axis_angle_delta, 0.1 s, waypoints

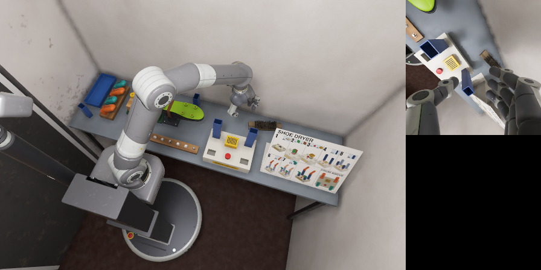R 522 -378 330, 9 -17 -98, 80 -57 18, 63, tips 0 -44 176, 30 42 178, 0 42 178, -30 42 178. Base. Camera -163 -384 1368, 42 13 -90, 29 -96 -1

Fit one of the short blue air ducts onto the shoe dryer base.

gripper: 11.5; thumb: 0.0 -3.1 0.4; index: 0.0 5.6 -0.5; middle: 0.0 3.2 0.3; ring: 0.0 4.8 -0.1
base: 0.0 0.0 -0.1
